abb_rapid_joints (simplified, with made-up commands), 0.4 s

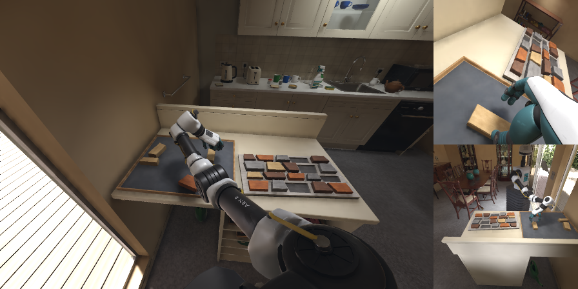R joints 59 8 44 -35 -110 117, 580 -424 964, 16 -13 -98, -64 -77 0, 53, tips 15 13 124, 23 81 125, 6 81 126, -10 40 66, -21 39 60. Torso joints 348. Base. Head -38 36. Camera 82 -55 1463, 62 -50 -61, -61 -79 2
MoveAbsJ [59.2,8.0,44.0,-34.6,-110.2,116.8], v10, fine, tool0;
g_MoveTo 53.2;
Set_thumb [14.9,12.8,124.5];
Set_index [23.5,80.7,125.4];
Set_middle [6.2,81.3,125.5];
Set_ring [-9.8,40.3,65.7];
Set_little [-21.4,39.1,59.8];
Set_torso [348.4];
Set_base [0.0,0.0,0.0];
Set_head [-37.8,35.9];

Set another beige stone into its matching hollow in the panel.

MoveAbsJ [59.0,8.1,44.5,-34.6,-110.4,116.6], v30, fine, tool0;
g_MoveTo 53.6;
Set_thumb [15.0,12.4,124.5];
Set_index [23.5,80.9,125.4];
Set_middle [6.6,81.9,125.4];
Set_ring [-9.8,40.4,65.8];
Set_little [-21.4,39.2,60.3];
Set_base [30.6,25.8,-3.2];
Set_head [-37.7,35.9];
